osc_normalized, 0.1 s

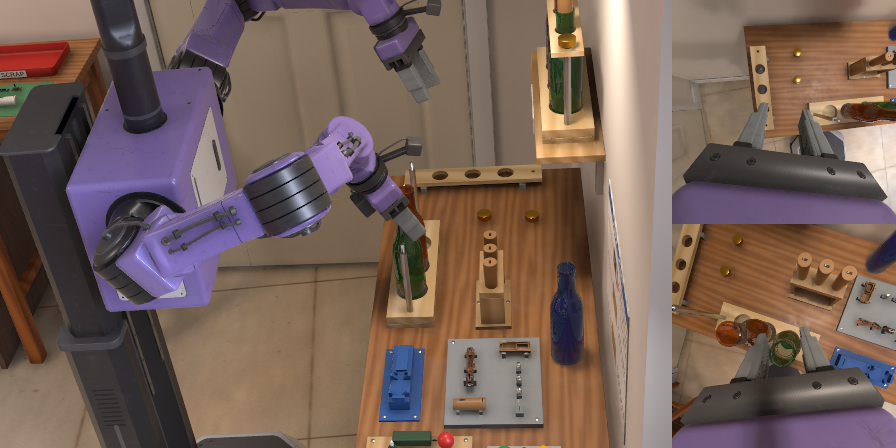R 435 33 170, 41 19 -89, 43 -90 0, 44. L 471 330 251, 40 -13 -91, -31 -95 0, 44. Base. Camera 552 -1442 1288, -13 79 -60, 99 6 -13

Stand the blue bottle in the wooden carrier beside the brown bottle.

[-0.008, -0.003, 0.065, 0.000, 0.000, 0.000, 0.07, 0.000, 0.000, 0.000, 0.000, 0.000, 0.000, 0.06, 0.000, 0.000, 0.000]
